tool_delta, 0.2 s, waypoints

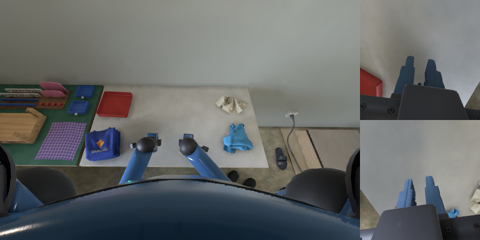R 45 804 288, 3 90 43, 9 -43 90, 20. L -138 812 296, 2 90 44, -4 44 -90, 20. Base. Camera 964, 0 88 47, 100 0 0

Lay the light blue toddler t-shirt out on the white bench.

R473504489505498514518 L503500500500500500500 B500500500
